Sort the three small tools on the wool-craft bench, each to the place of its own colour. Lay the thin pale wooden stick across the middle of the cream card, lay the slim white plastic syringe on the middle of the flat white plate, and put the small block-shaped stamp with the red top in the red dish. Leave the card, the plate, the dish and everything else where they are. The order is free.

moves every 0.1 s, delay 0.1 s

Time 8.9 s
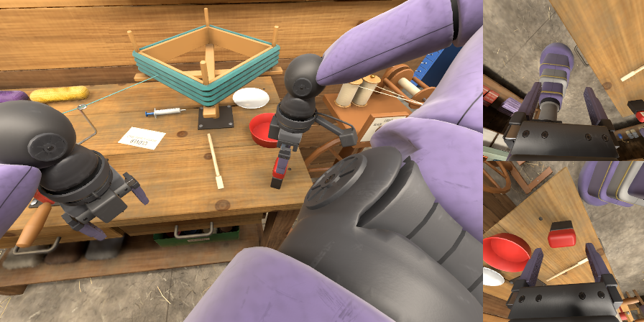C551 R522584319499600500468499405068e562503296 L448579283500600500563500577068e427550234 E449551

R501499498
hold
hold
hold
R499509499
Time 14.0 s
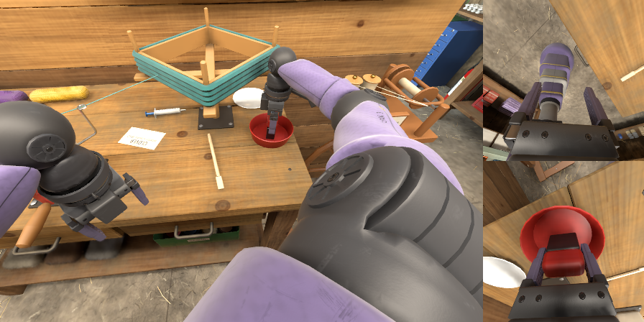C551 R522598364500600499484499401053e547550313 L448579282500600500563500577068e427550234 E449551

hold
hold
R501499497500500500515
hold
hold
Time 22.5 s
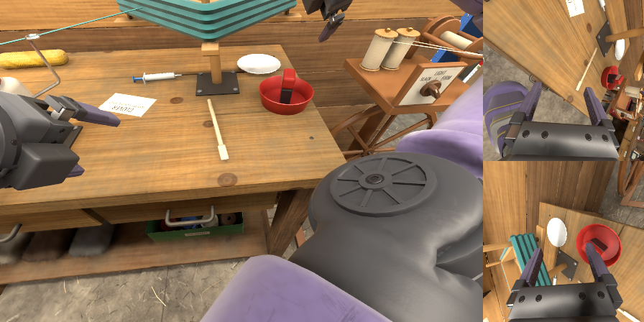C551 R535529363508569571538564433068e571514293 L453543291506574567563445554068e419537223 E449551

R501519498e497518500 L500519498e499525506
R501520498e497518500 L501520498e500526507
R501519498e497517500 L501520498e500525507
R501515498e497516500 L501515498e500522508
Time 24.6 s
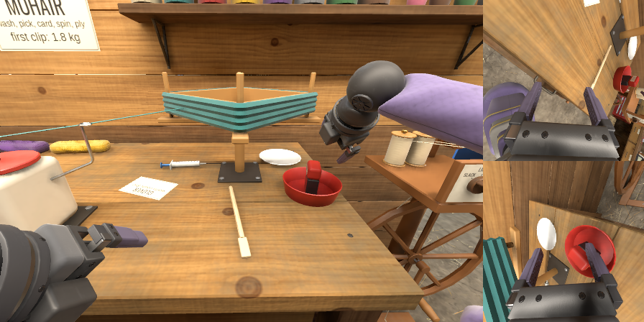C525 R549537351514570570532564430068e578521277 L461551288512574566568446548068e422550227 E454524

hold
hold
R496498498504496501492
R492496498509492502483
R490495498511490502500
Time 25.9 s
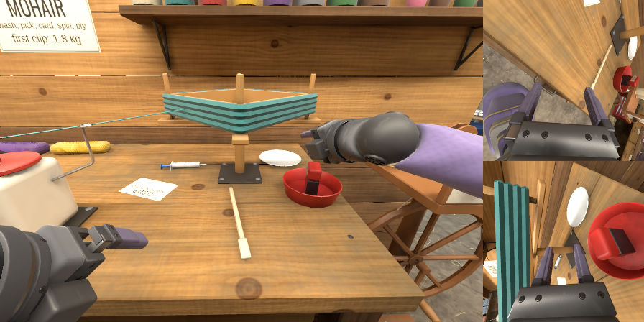C524 R534536351479533592543588478031e584529269 L461551288512574566568446548068e422550227 E454524

R474508501511493501500
R472510502510495500500
R470511503509496499500
R466513505508498497500
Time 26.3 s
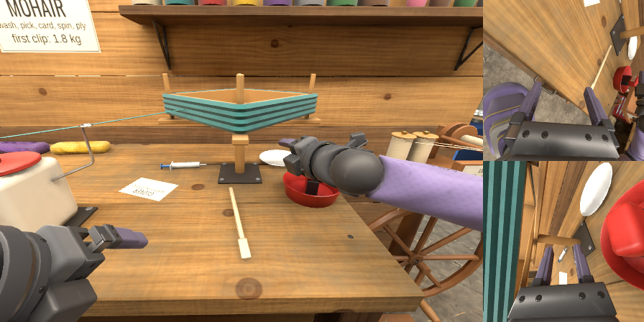C524 R521540353470518594544590497031e583535275 L461551288512574566568446549068e422550227 E454524

R462514506508499496500
R458514506507501494500
R456513506505502493500
R456512507504503492500
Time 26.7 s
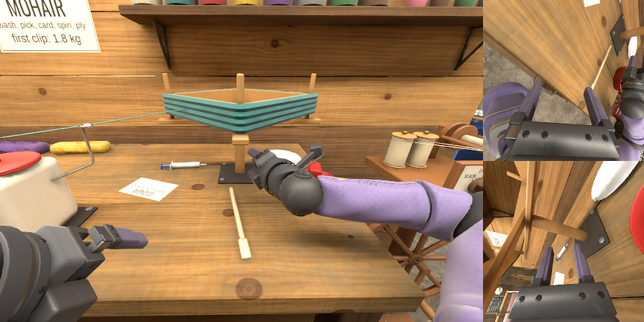C524 R504547356470510595550586507031e573540291 L461551288512574566568446549068e422550227 E454524

R459509507503504491500
R465507505502504491500
R472505504501503492500
R485501502
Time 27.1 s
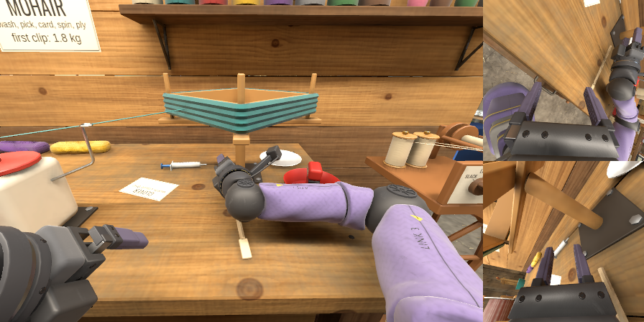C524 R487551360477510597562578507031e555547305 L461551288512574566568446549068e422549227 E454524

R496499499500500499500
hold
hold
R487501505500501495500
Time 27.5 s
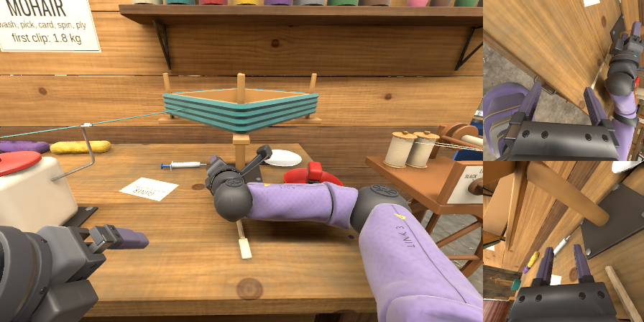C524 R484552360478510597563577506031e551548307 L462551288512574566569446548068e422549227 E454524

R474503511500503491500e465502511
R470504513501503490500
R473502513501503489500
R477503515501502490500
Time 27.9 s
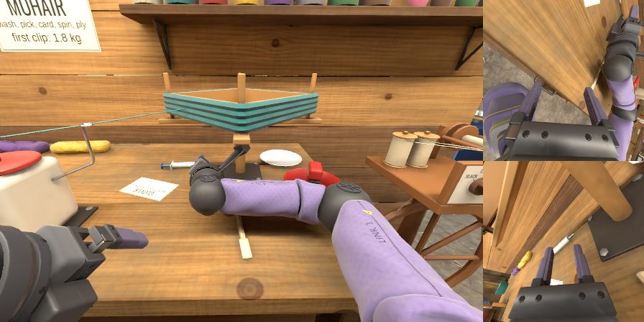C524 R474553366483512598573568504031e540549310 L462551288512574566568446549068e422549227 E454524

R480505517501501492500
R484507519500500494500
R488508521500499496500
R493507524
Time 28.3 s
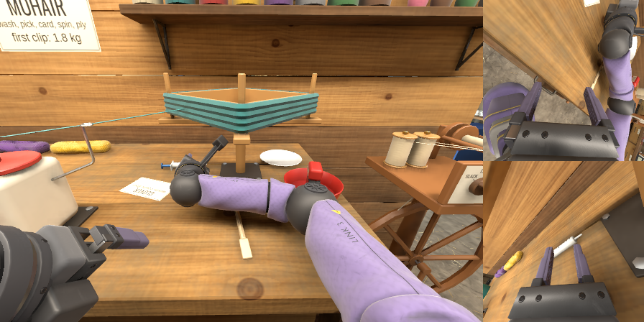C524 R466556374486514598580559503031e528550311 L462551288512574566568446549068e422549227 E454524

R498504525500499499500
R500502525498498500500
R500500523495495501500
R501500518493493501500
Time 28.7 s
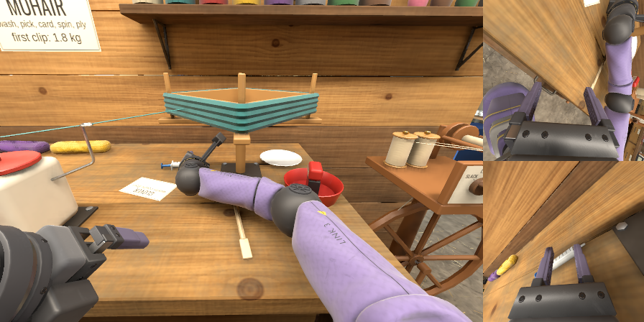C524 R465558385485515598581558503031e521550311 L462551288512574566568446549068e422549227 E454524

R502501514492492502500
R502501510491492503500
R501500506491492502500
R499501502492492502500
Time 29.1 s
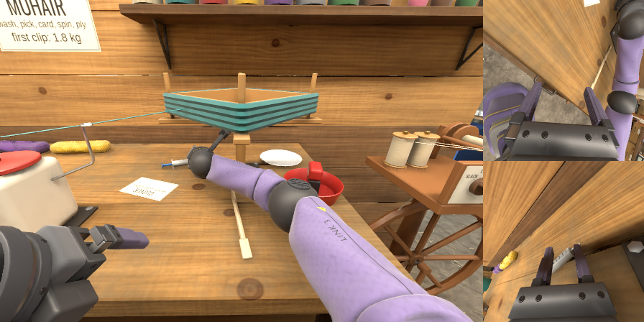C524 R465559393472528592579561505031e520548311 L462551287512574566569446548068e422549227 E454524

R497501500493493502500
R496502499494494502500
R496501498495495501500
R497500497496496501500
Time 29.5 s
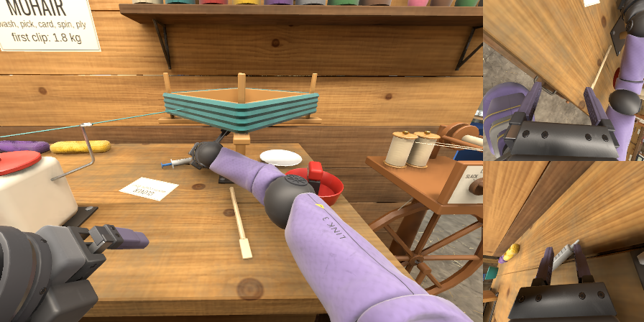C524 R463561395462536585576564506031e518546311 L462551287512574566568446548068e422549227 E454524

R497500496497496501500
R499500496
hold
hold
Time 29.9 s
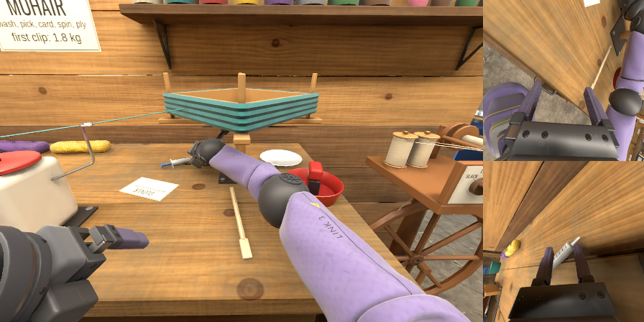C524 R462561395458539582575565507031e516545310 L462551287512574566568446549068e422549227 E454524

hold
R502499495501500500500
R502498495503499500500
R503498495505499500500
R503498495506499499500
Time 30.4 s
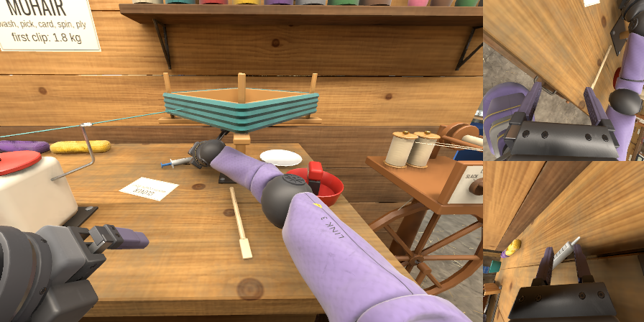C524 R462561395458537583575565510031e517545311 L462551287512574566568446548068e422549227 E454524

R503497495507499499500
R503497496507499500500
R503497498507499500500
R503496501507498499536
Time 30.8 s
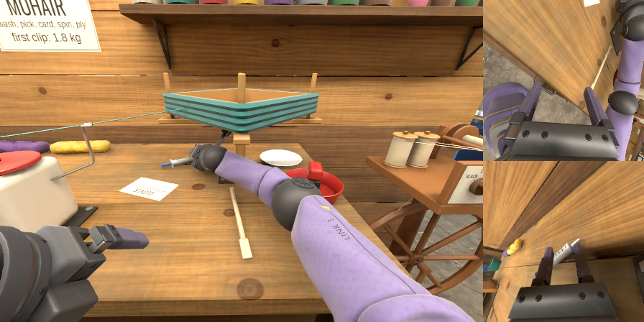C524 R463560394457528586576563517031e521547311 L462551287512574566568446548068e422549227 E454524

R502496502507498499500
R502497501508499500500
R502497501508499500500
R501497501506498499500
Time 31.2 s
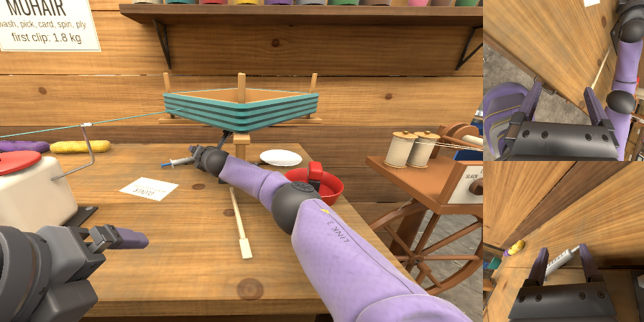C524 R464559396455519587576560526056e521549311 L462551287512574566568446549068e422549227 E454524

R501498499
R501498497501500500500
hold
hold
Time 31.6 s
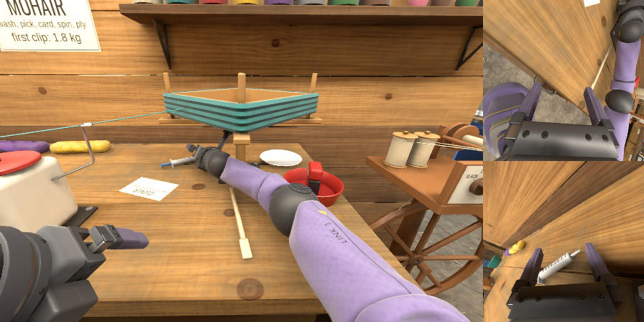C524 R464558398454516587576558529067e520550311 L462551287512574566568446549068e422549227 E454524

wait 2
R501499495
R502499495
R502499495
hold
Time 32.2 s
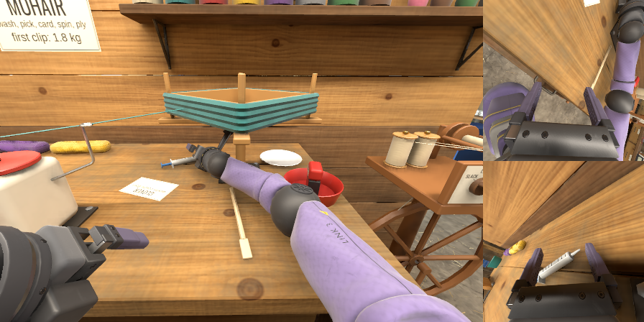C524 R464558397454516587576558529067e521550311 L462551287512574566568446548068e422549227 E454524

hold
hold
R500499498
R499499500
R498499501
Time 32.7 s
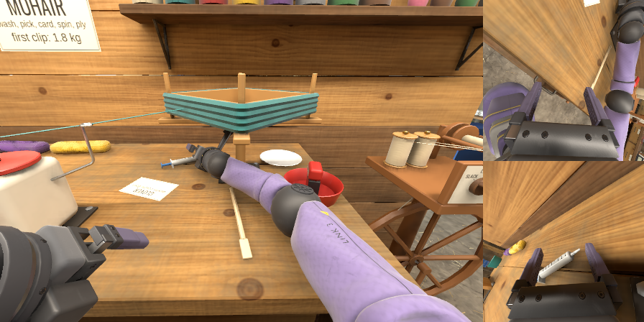C524 R464559397454516587576558529067e521550311 L462551287512574566568446548068e422549227 E454524

R498500500
R499500500
R500499499
R500499498
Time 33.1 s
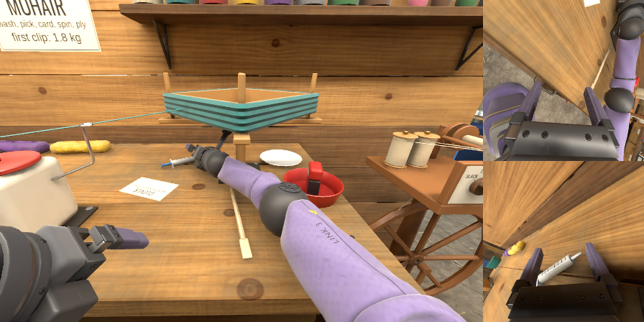C524 R463559399454516587576558529067e515549310 L462551287512574566568446549068e422549227 E454524

R500500497
R500499496
R501498496e486498495
hold
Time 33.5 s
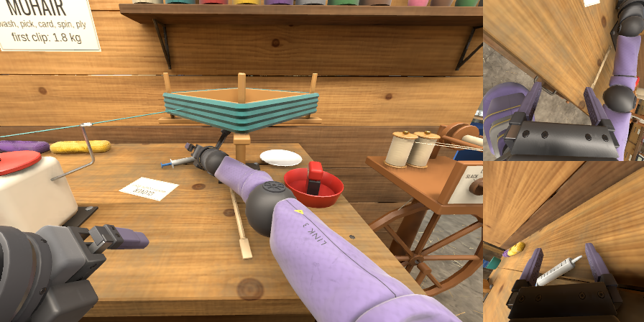C524 R462559401454516587576558529067e510547309 L462551287512574566568446549068e422549227 E454524

hold
hold
hold
hold
hold
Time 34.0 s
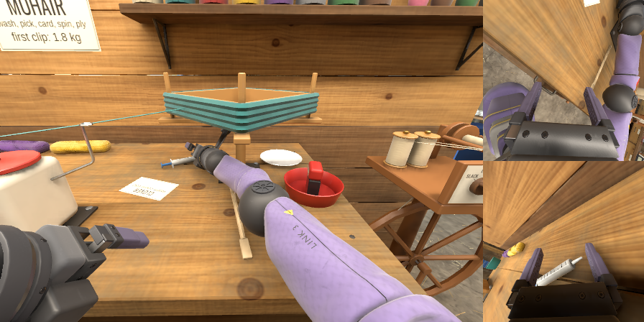C524 R462559401454516587576558529067e508547308 L462551287512574566568446548068e422549227 E454524

hold
R501498494
R501498493
R501498493
R501498493
R501499493
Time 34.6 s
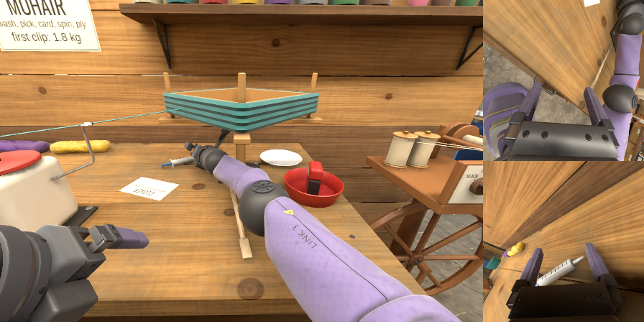C524 R461559401454516587576558529067e508546308 L462551287512574566568446549068e422549227 E454524

R501499493
R501499493
R501499494
R501498494
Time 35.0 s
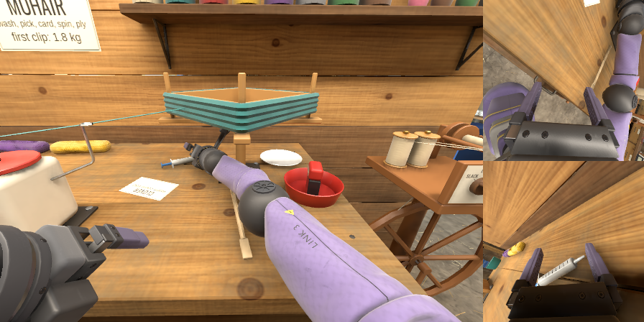C524 R461559401454516587576558529067e508547308 L462551287512574566568446549068e422549227 E454524

R501498493
R501498493
R501499493
R500499493
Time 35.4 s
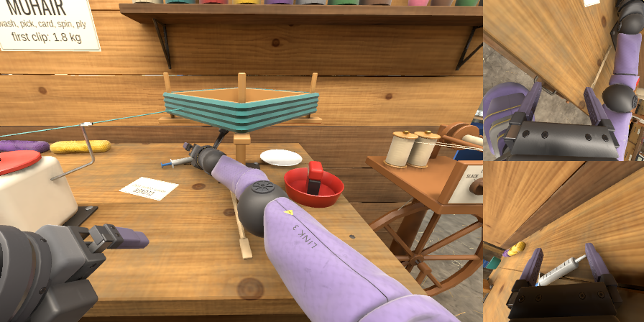C524 R460559400454516587576558529067e508547308 L462551287512574566568446549068e422549227 E454524

R500500492
R501499491e509503504
R500498490
R501497492
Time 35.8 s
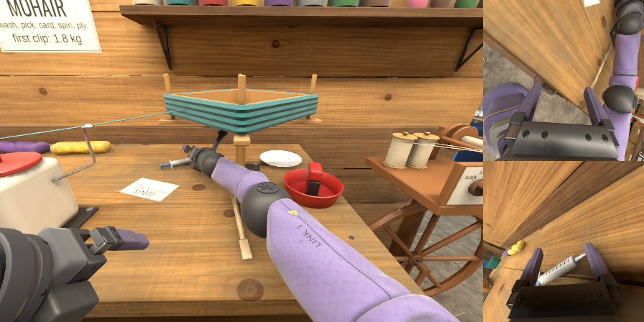C524 R460559399454516587576558529067e509547308 L462551288512574566568446548068e422549227 E454524

R500498491
R500499490
R500499491
R500498492
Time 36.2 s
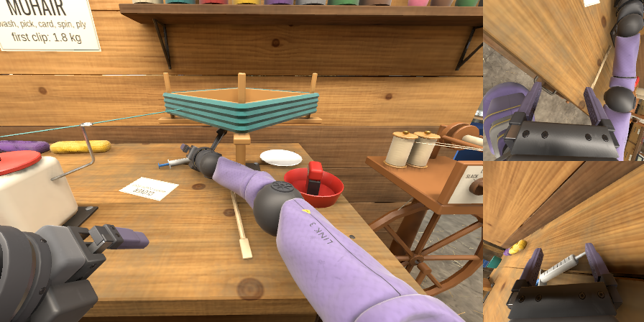C524 R459559398454516587576558529067e514548310 L462551287512574566568446548068e422549227 E454524

R500499491499500501500
R501499491
R500499491499500500500
R500499492498500500500
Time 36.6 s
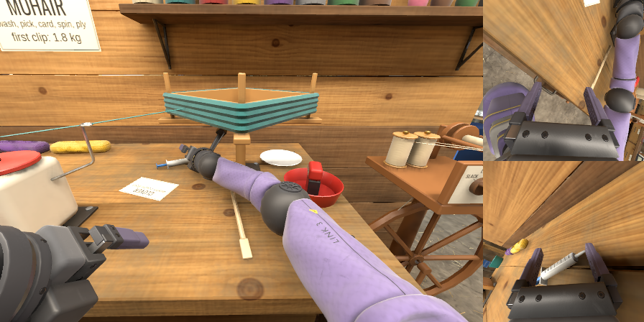C524 R459559395454516587576559529067e517549310 L462551287512574566568446548068e422549227 E454524

R500498492498500501500
R500498491498501501500
R500499491498501501500
R499499491498500501500
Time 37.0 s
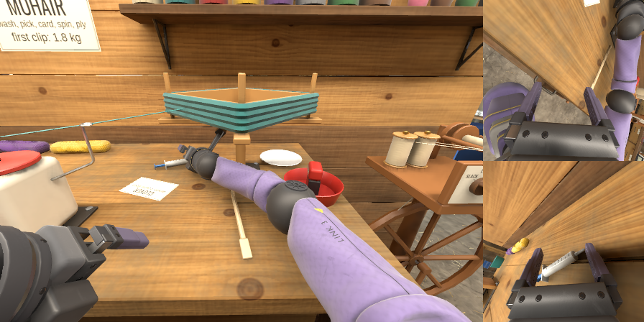C524 R458558393455519587575560526067e519548311 L462551287512574566568446548068e422549227 E454524

R499499491498500501500
R499499490498500501500
R499499490497500501500
R499498490497501501500
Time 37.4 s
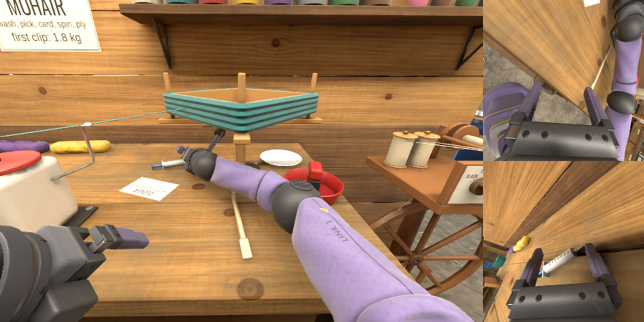C524 R457559390454521586574563524067e521548311 L462551287512574566568446548068e422549227 E454524

R498498489497501501500
R498499489497500501500
hold
hold
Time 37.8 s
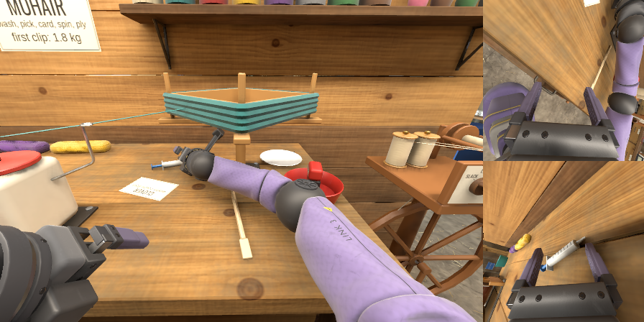C524 R457558387455524586573565520067e523548311 L462551287512574566568446548068e422549227 E454524

hold
R500498497
R501498498
R504499501502497499500
R507499505503494498500
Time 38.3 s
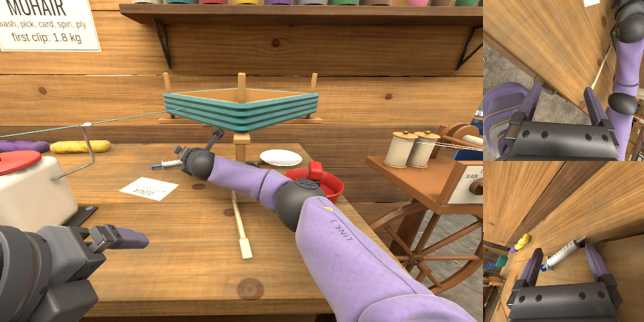C524 R457558387454524586573564521067e523548311 L462551287512574566568446548068e422549227 E454524

R508500507503493498500
R506499507503493498500
R501499507503494499500
R498499506502496499500
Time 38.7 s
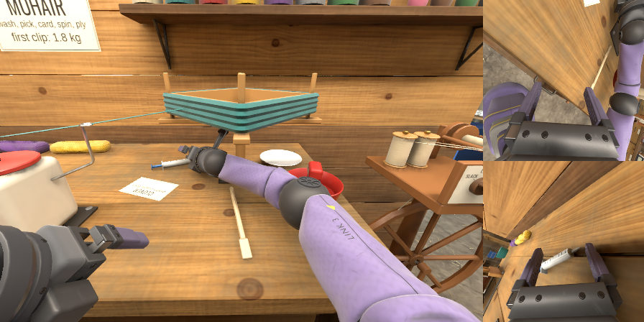C524 R459559391447522582573561530067e524547311 L462551287512574566569446548068e422549227 E454524

R496499503
R497499501
R498500500
R498499499
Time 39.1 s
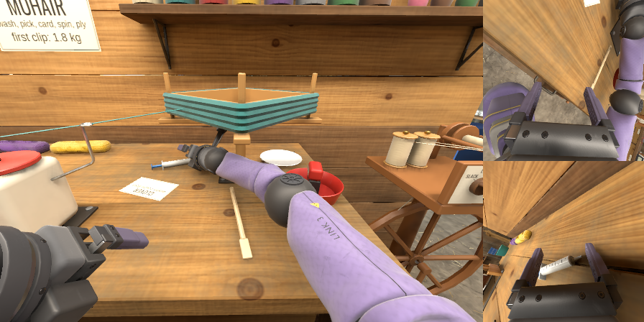C524 R457559395444521580572560534067e518545311 L462551287512574566568446549068e422549227 E454524

R498499498
R499499497501500500500
R500499496
R499499495
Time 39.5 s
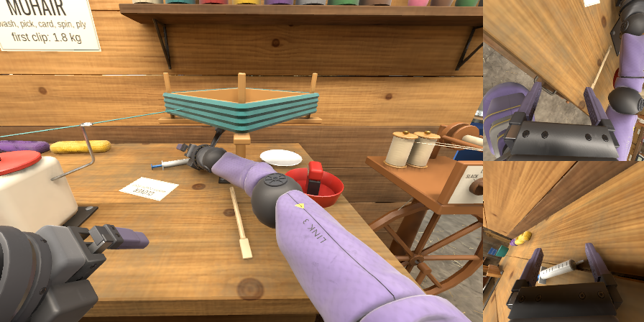C524 R456559396444521580572560535067e513544310 L462551287512574566568446549068e422549227 E454524

R499499495e488503497
R499499495e487505496
R500499494e493503498
R500499493500499500500
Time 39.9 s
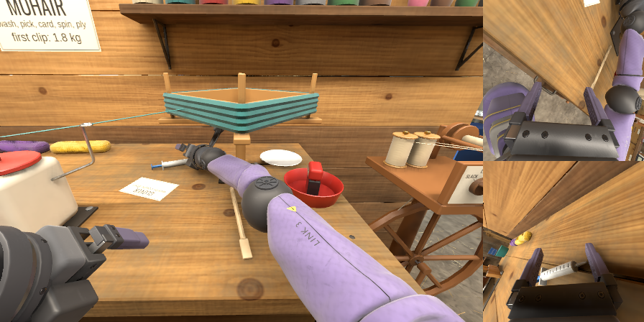C524 R455559397444521580572560534067e509545309 L462551287512574566568446548068e422549227 E454524

R501498492
R501499492500499500500
R501498491500499500500
R500498490500499500500e506497503
